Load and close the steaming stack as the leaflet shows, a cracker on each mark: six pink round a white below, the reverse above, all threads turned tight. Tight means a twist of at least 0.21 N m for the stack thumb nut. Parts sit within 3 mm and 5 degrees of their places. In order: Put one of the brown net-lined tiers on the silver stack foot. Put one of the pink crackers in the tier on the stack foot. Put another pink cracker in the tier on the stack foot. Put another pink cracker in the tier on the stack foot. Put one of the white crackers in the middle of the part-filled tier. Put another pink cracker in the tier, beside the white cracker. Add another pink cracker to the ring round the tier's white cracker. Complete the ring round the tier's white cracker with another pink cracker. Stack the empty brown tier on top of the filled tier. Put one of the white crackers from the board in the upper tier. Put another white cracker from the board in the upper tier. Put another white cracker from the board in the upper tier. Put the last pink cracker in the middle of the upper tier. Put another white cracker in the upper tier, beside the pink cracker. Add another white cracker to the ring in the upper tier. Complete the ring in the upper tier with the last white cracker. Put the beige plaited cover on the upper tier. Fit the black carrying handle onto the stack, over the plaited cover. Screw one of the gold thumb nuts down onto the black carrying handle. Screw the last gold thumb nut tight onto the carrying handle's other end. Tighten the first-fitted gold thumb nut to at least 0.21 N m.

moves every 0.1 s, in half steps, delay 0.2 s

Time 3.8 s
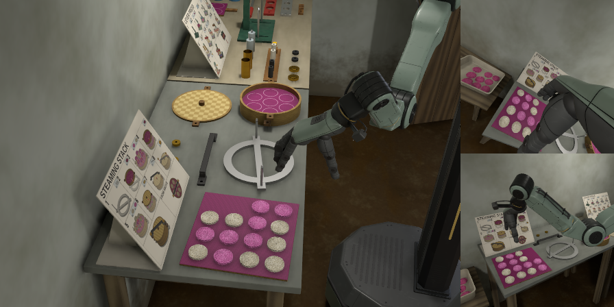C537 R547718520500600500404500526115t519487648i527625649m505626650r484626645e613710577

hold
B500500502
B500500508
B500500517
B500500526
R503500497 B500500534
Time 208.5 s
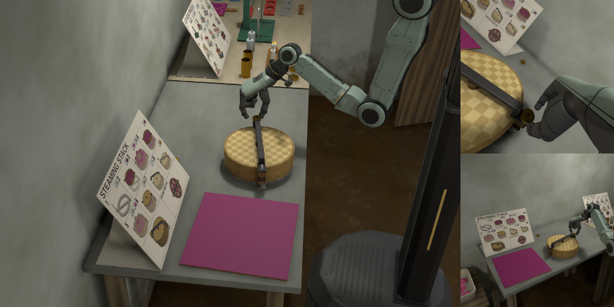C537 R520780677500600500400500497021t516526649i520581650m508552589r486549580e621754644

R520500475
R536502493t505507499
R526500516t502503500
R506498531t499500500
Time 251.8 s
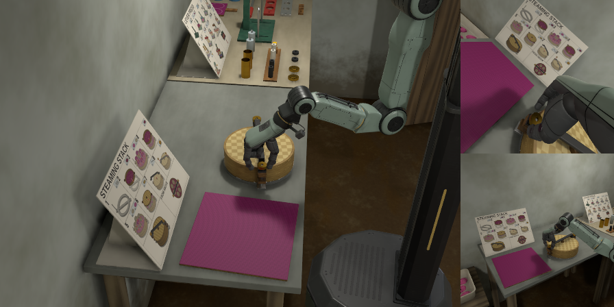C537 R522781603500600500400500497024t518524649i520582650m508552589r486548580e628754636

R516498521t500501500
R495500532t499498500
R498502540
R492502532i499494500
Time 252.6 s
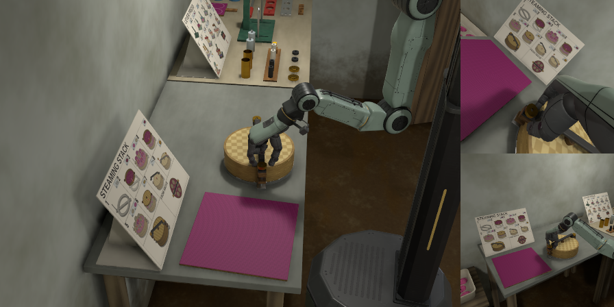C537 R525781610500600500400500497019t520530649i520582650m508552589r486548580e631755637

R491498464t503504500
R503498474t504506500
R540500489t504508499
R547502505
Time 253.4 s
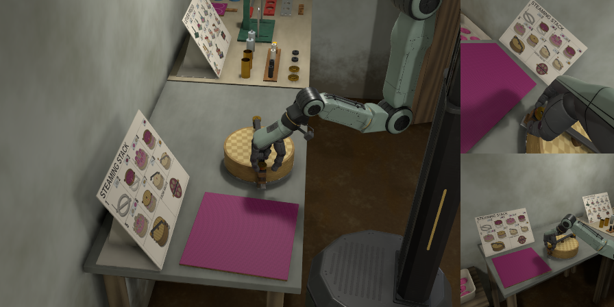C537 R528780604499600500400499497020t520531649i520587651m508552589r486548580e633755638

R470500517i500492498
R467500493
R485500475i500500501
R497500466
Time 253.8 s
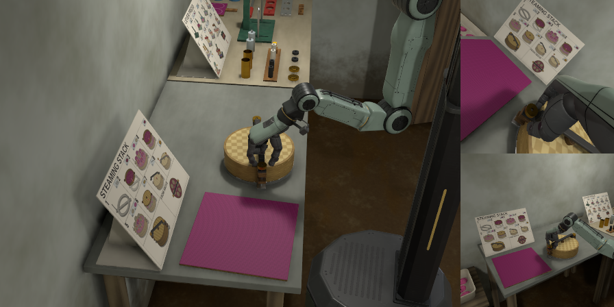C537 R524781609500600500400500497018t520529649i520581649m508552589r486548580e630755637

R491500464t504503500
R504500473t506506500
R540498486t506509500
R547500505t503505500
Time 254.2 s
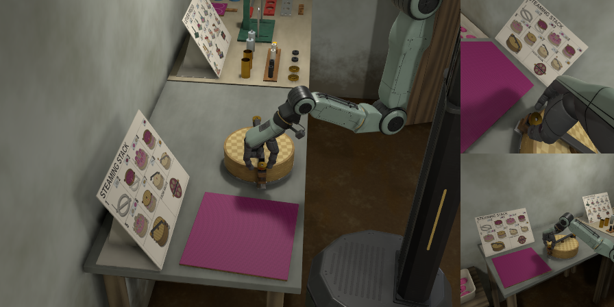C537 R522781603500600500400500497024t518524649i520582650m508552589r486548580e628754636

R516500521t499500500
R496500533
R497502542i499495499
R498502534i499493498
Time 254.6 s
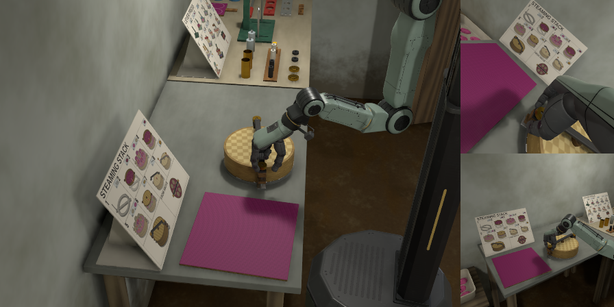C537 R528781603499600500400499497019t521531649i521587651m508552589r486548580e633755638

R489502520i500492498
R483498505i500494499
R488500498i500498500
R495502496i500501501
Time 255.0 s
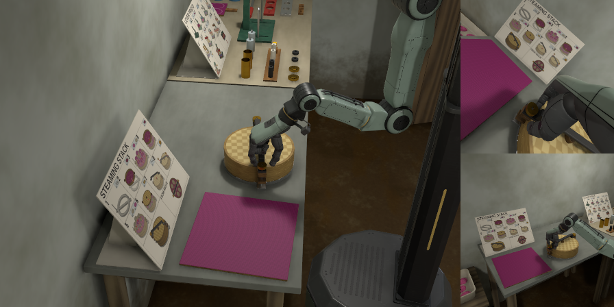C537 R526781610500600500400500497018t520530649i520582650m508552589r486548580e633755638

hold
R502498501i500502500
hold
R500500500500498500500t500499500
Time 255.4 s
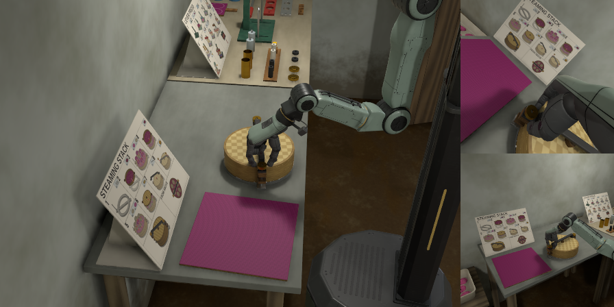C537 R525781609500600500400500497018t520530649i520582650m508552589r486548580e632755637

R500500497500490500500t500498500i499502500
R501500496500482500500t500498500
R499498494500470500500
R499498492500460500500
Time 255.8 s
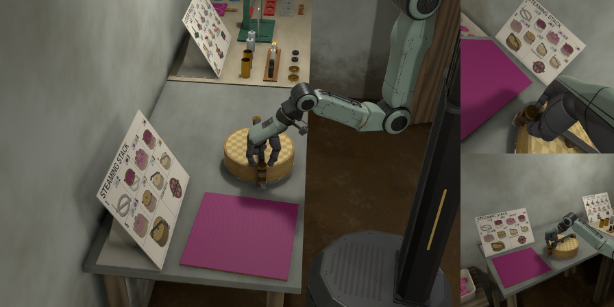C537 R525781609500600500400500492020t519529649i520583650m508552589r486548580e632755637

R499498492500456500500
R499498492500458500500t500503500i500499500
R501498493497468500500t500506500i501495500
R501500496498478499500t500506500
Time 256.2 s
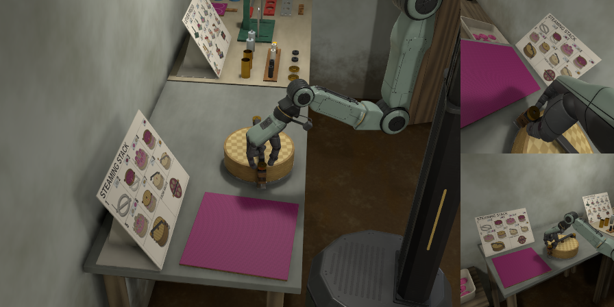C537 R525781607500600501406500467021t519528649i520584650m508552589r486548580e630755637

Rt500505500i500495500
R500500500500498500500t500505500i499500500
Rt500507498i501492498m500500499r500500499
R500500500500502500500t501515495i503484495m500500496r500500496
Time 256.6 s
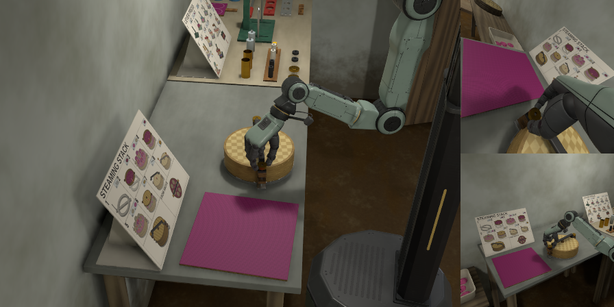C537 R525780606500600500413500451014t520533649i520581650m508552589r486548580e628754637

R498500499500516500500t502522493i504477493
R501500498500530500500m500500496r500500496
R501498498500540500500t502522493m500500496r500500497
R500500500500548500500m500500496r500500497
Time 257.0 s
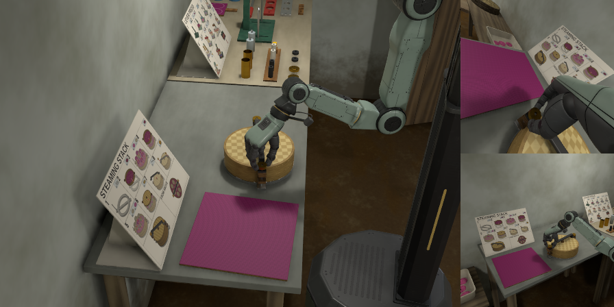C537 R525781606500600500409500458011t519535648i521578649m508552585r486548576e630755637

R500500500500548500500t505521493m500500496r500501497
R502498501500542500500
R500498503502526501500t508521494m500500496r500501497
R500498503502510501500
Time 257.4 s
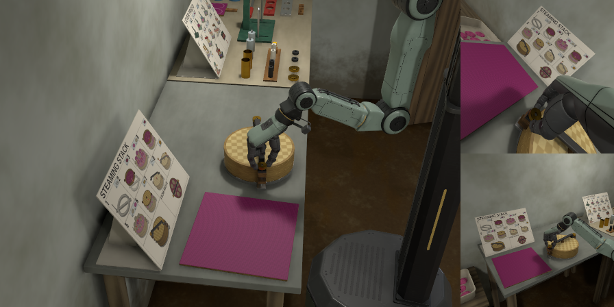C537 R525781606500600500401500487010t516536648i522578650m508552581r486549572e631755637

Rm500501497r500501497
hold
R499498502500502500500
R500498500500516500500t508522493m500501499r500501499
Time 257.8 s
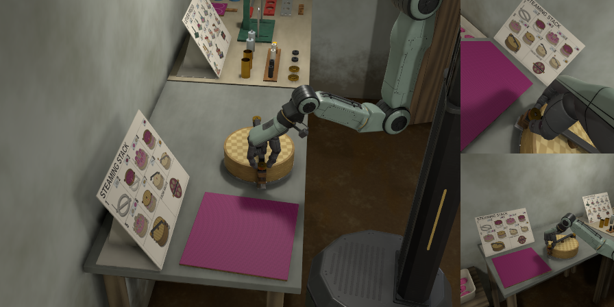C537 R525781606500600500400500499011t517535648i522578650m508553577r486550569e631755637

R500500500500530500500
R500500500500538500500
R500498500501540498500
R500498500501538498500
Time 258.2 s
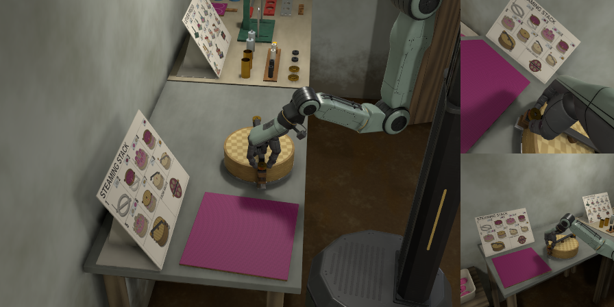C537 R525781606499600500401500510012t517535648i522577649m508554576r486551567e631755637

R500498500500532500500
R500498500500518500500
R500498500500506500500t510523493i501481494
hold
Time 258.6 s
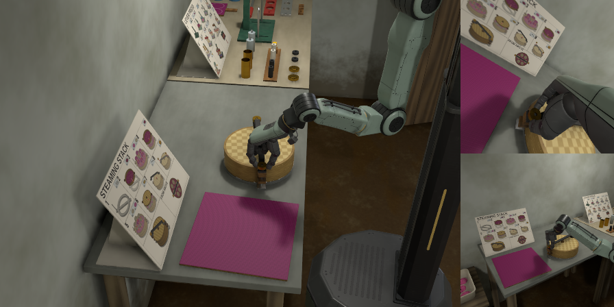C537 R525781606500600500407500537012t517535648i522577649m508554575r486551567e627754635

hold
R500498500500498500500t505512497i501490497
R500496500500496500500t499500500i501500500
Rt499500500
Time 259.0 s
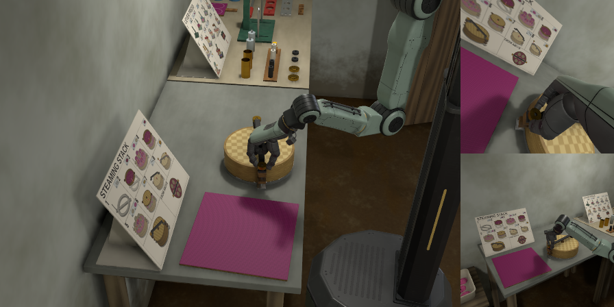C537 R525781606500600500408500539012t517535648i521577649m508554575r486551567e627754634

R500498500500498500500t500499500i501500500
R500498500500490500500i500501500
R500500500500478500500t500500499
R500500500500462500500t500496500i499505500m500500501r500500501
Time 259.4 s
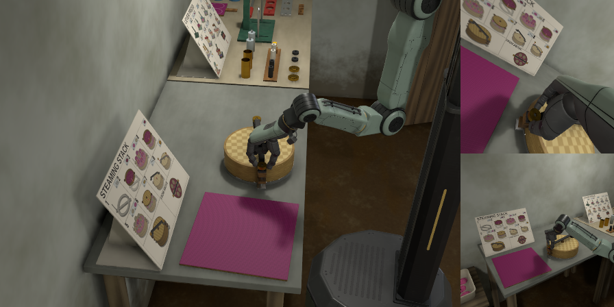C537 R525780606499600500407500537015t516533649i521579650m508554575r486551567e627754635

R502500501500450500500t502494500i499505500m500499506r500498506
R502500501500444500500i499504500m500499507r500499506
R500502500500442500500t502498500i499501500m500500507r500499506
R500500500500444500500m500500507r500499506
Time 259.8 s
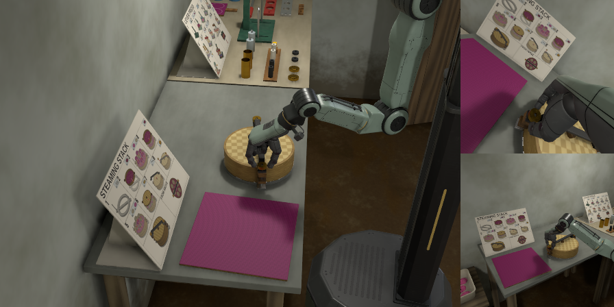C537 R525780606500600500401500511020t517529648i521584650m508554577r486551569e630755636

R500500500498448499500t501503500i500499500m500499507r500498506
R499500502497460500500t501505500i500496500r500499504
R499502502499472502500
R500502500500486500500t500504500i500496500
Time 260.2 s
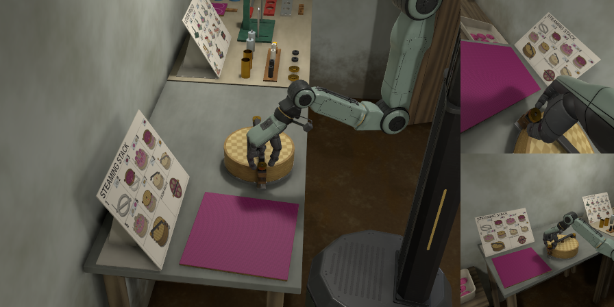C537 R525780606500600500405500469022t519528648i520585650m508553587r486549578e630755637

Rt500503500i500496500
Rt500503500i501495500
R502500501500504500500t500500501i501495500
R502500501500516500500t501506498i501493498m500500499r500500499
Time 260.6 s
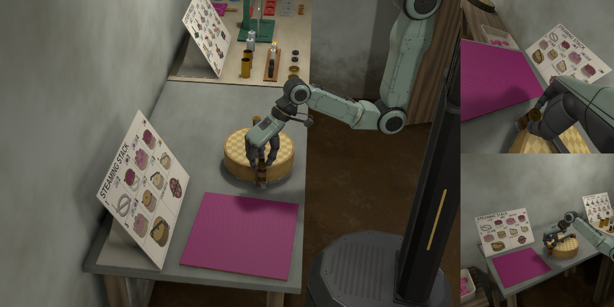C537 R525781606500600500410500456014t519533648i520580650m508552589r486548580e629755637

R500500500500530500500t501515496i502485496m500500496r500500496
R502500501500542500500t502522493i503478493
R502500501500548500500t503521494i503479493m500500496r500500496
R500500503500548500500t505522494i503478493m500500496r500500497
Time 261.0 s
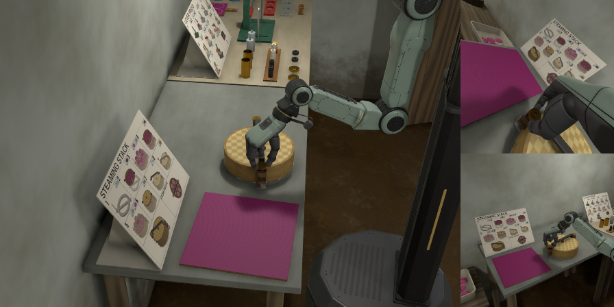C537 R525781606500600500405500467012t519534648i521578650m508552588r486548578e630755637

R500498503500544500500t508522494m500500496r500500497
R500498503502528501500t509522494m500500496r500501497
hold
R502498504501504498500t510522493m500500496r500501497
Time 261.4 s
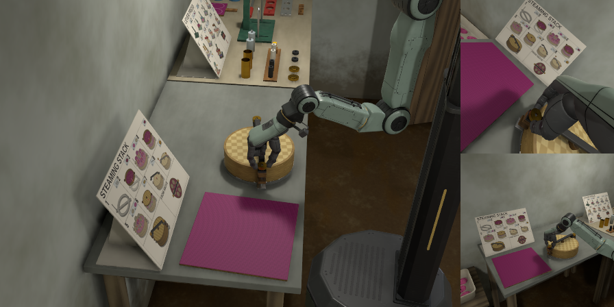C537 R525781606500600499400500503011t514535648i522578650m508552582r486549573e631755637

hold
Rt511522494m500501497r500501497
R502500504500504500500
R502500504500516500500
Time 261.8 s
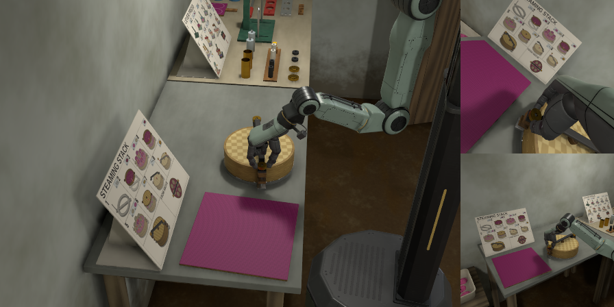C537 R525781606500600500400500506011t515535648i522578650m508552578r486550570e631755637

R500500503500530500500t511522493i502479493m500501499r500501499
R500500503501540498500
R502500501501542498500
R502500501501538498500
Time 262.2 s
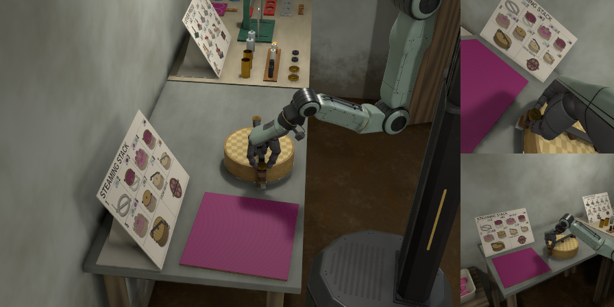C537 R525781606499600499401500516012t516535648i522578650m508554576r486551568e630755636

R502500501500534500500t513523493
R503498503500522500500
hold
R502500501
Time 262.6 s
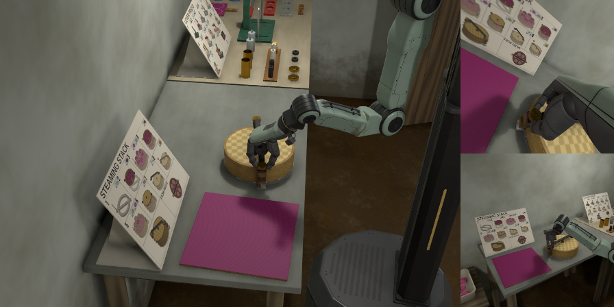C537 R525781606500600500409500543012t515535648i522578650m508554576r486551567e626754634

Rt515523493
Rt512517495i501484495
R502498501501500498500t504506499i500495499
R502496501501496498500t499500500i500501500
Rt500499500
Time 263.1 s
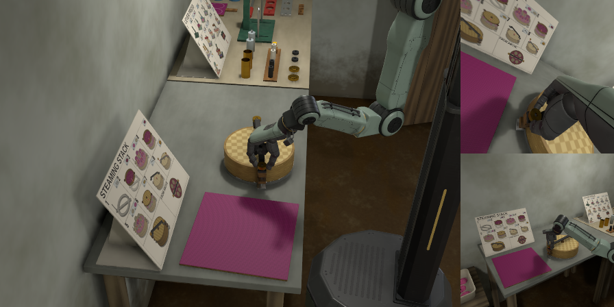C537 R525781606499600500411500545012t515535648i522578650m508554576r486551567e626754634

R502498501500498500500
R500498500500490500500t500499500i500500499
R500500500500478500500t500497500i499502500
R500500500500464500500t502494500i499505500m500499504r500499503
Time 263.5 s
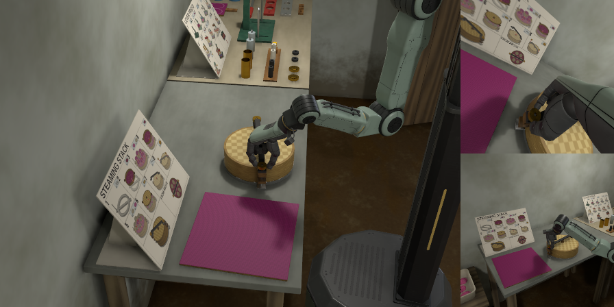C537 R525780606500600500410500543015t514533648i522580650m508554576r486551567e626754634

R502500501500454500500t503495500m500498508r500497507
R502500501499448502500t504497501i499502500m500498509r500497508
R500500500497446500500m500500507r500499507
R500502500498444499500t502500500m500500506r500500505
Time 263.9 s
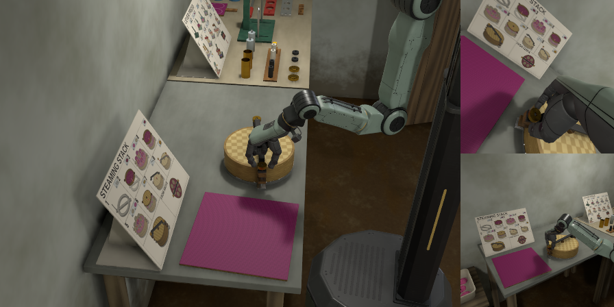C537 R525780606500600501401500514022t517528648i521585650m508552582r486549572e630755637

R500500500499444502500m500500503
R500500500499446502500m499500503r500500502
R499500502500450500500t501502500i500498500
R499500502500462500500t500504500i500495500r500500501
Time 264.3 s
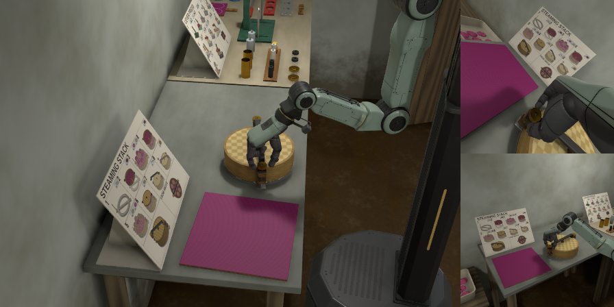C537 R525781606500600500403500476022t519528649i520585650m508552588r486548578e631755637

R500500500500474500500t500504500i500494500
R500500500t500504500i500494500
Rt500503500i501494500
R502500501498500499500t500503500i500499499
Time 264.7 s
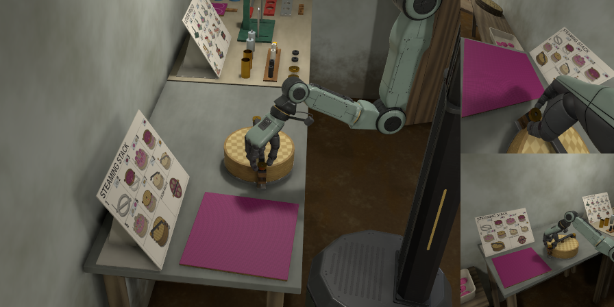C537 R525780606500600500415500448016t519531648i520581650m508552589r486548580e628754637

R502500501498502499500t500504500i500499499
R500500500500516500500t500503499i501492498
R500500500500530500500t501511497i502483496m500500497r500500497
R500500500500540500500t502519494i504475493m501500496r500500496
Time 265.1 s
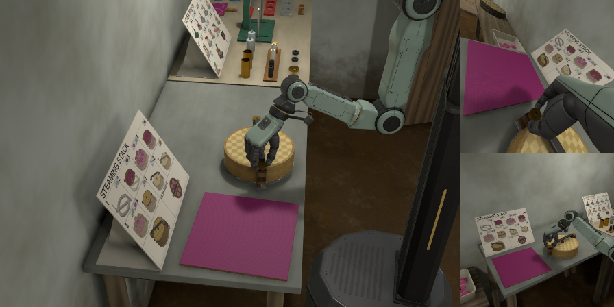C537 R525781606500600500414500449013t519534649i520581650m508552590r486548580e628754637

R502500501502548501500t504522493i504475492m501500496
R502500504502550501500m500500496r500500497
R502498504500546500500t509522494m500500496r500500497
R502498504500528500500m500500496r500500497
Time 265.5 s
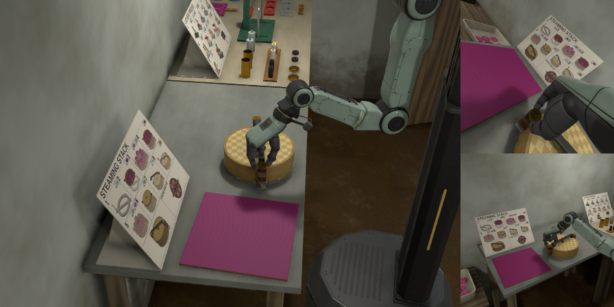C537 R525781606500600500403500474012t515534648i522578650m508552586r486548576e631755637

R502498501500510500500t511521494m500500496r500501497
R503498497i502477493m500500496r500501497
hold
R503500497500502500500m500501497r500501497
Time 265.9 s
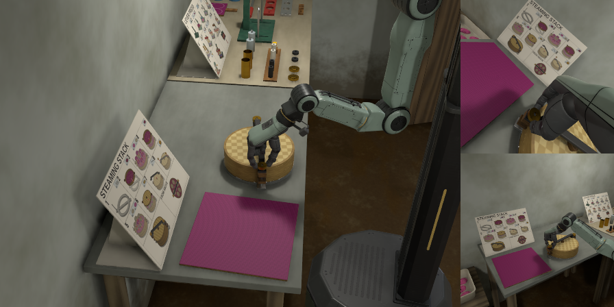C537 R525781607500600500400500495011t515535648i522577650m508552581r486549572e632755637

R501500498500516500500
R501500498501532498500t511522494i504478493m500501498r500501498
R503500497501538498500
R501500496500540500500
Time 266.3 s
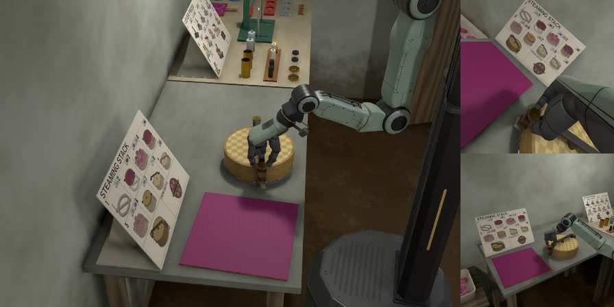C537 R525781607499600500400499503011t515535648i521577650m508553577r486550569e631755637

R501500496500540500500
R501500498500534500500
R501500498501520498500t512522493i502478492r500501499
hold
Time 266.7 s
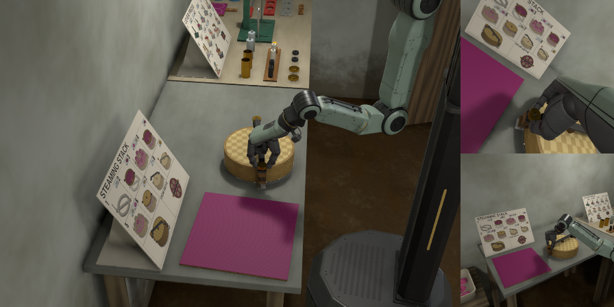C537 R525781606499600500404499528011t516535648i522577651m508554576r486551568e629754636

R502500501
hold
Rt511517496i501484495
R502498501500500500500t504506499i500494499
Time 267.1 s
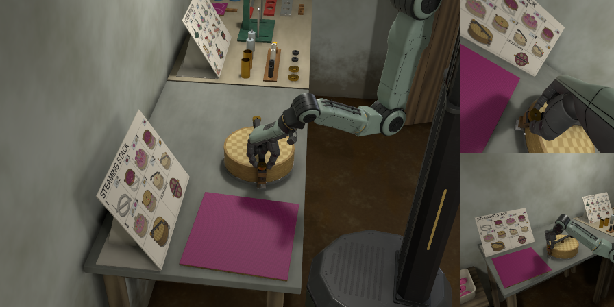C537 R525781606500600500407500535012t515535648i522577650m508554576r486552567e627754635

R502496501500498500500t500499500i500501500
R502498501500498500500
R502498501498498499500t500499500
R502498501498488499500i500500499
R500500500500476500500t500497500i500502500
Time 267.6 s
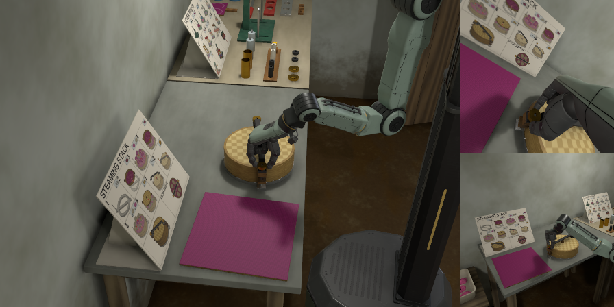C537 R525780606500600500406500534015t515533648i522579651m508554576r486552567e627754635

R502500501500462500500t502494500i499506499m500499504r500499504
R501500498500448500500t503495500i498506499m500498508r500497507
R500500500500442500500i498503500m500498509r500497508
R500500500499442502500t502500500m500500508r500498507
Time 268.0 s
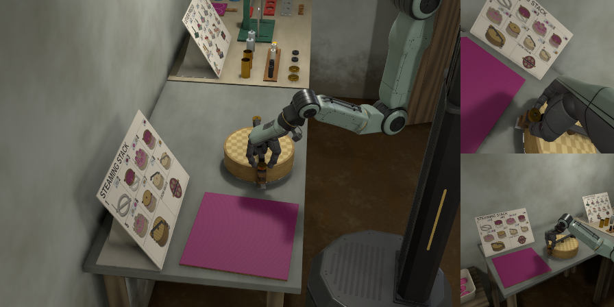C537 R525780606500600500401500511020t516529648i521583650m508553578r486551569e630755637

R500500500499442502500m500501505r500500505
R500500500500446500500t501502501i500498500m500501504r500500504
R499500502500458500500t501504501i500495500
R500502500498470499500t501504500i501494500
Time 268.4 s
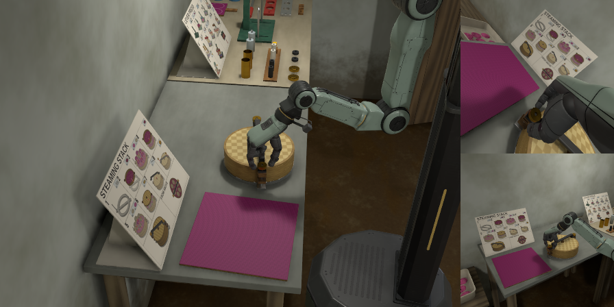C537 R525780606500600500404500472022t519528648i520585650m508552587r486548578e631755637

R500502500498484499500t501506500i501494500
Rt500505500i500499500
Rt500504500
R502498501500504500500t500503499i500494499
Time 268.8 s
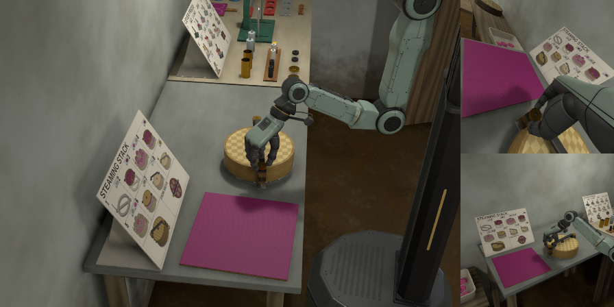C537 R525781606500600500413500450014t520533649i521580651m508552589r486548580e628754637

R500500500500516500500t501511497i502484496m500500497r500501497
R500500500500530500500t502519494i504476493m500499496r500500496
R502500501500542500500t503522493i504476492m500500496
R502500501502548501500m500500496r500500497
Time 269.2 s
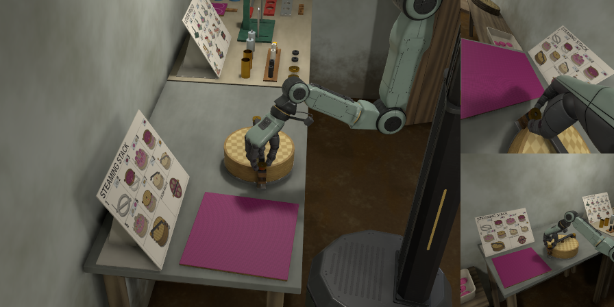C537 R525781606500600500410500457012t518534649i521579650m508552588r486549578e629755637

R500498503502550501500t506521493m500500496r500500497
R502498504500546500500t509521493m500500496r500500497
R502498504500528500500t511522493m500500496r500501497
Rt511521494m500500496r500501497
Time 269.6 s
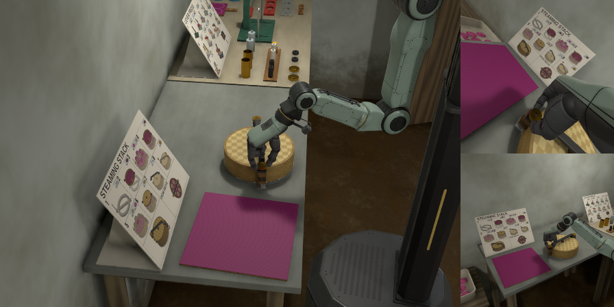C537 R525781606500600500400500491011t514535648i522578650m508552583r486549574e631755637

R501498496
R501498496m500501497r500501497
R501498496500502500500
R501498496500516500500
